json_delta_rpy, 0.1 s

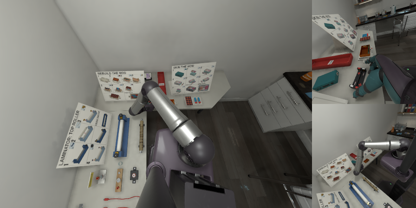R 465 277 870, 77 -3 -64, -4 -100 0, 67, tips 15 -9 124, 15 102 125, 6 44 74, -10 40 66, -21 39 59. Base. Camera 5 166 1770, 45 7 -89, 16 -99 0

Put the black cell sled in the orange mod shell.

{"arm": {"position": {"x": 4.2, "y": -1.4, "z": -4.5}, "rotation": {"roll": 0.0, "pitch": 0.0, "yaw": 0.2}}}
